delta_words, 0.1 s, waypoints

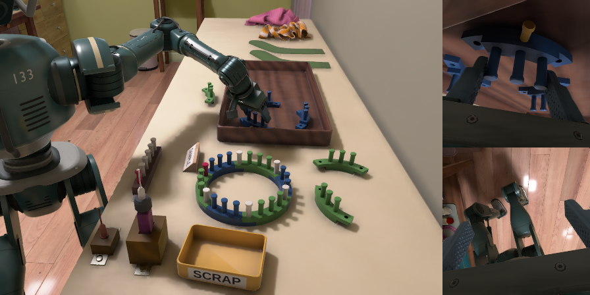R -611 326 424, 0 100 0, -98 0 -17, 110. L 109 497 1018, 39 81 44, -75 -1 67, 67. Base. Camera 554, 0 52 86, 100 0 0

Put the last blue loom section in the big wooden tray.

R right 1 down 1 tipaway 0 L right 1 down 4 cw 1 close 10 B500500500
